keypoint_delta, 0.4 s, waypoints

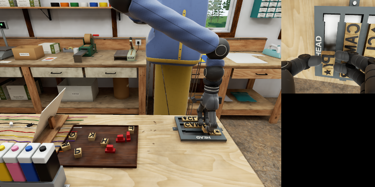R 307 499 654, 1 99 -11, 3 11 99, 26, tips 0 -25 159, 15 23 160, -15 23 160. Base. Camera 554, 0 44 90, 100 0 0

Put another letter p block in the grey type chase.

R500504500500502515500498485t500507497i500496498m500495498 B500500500
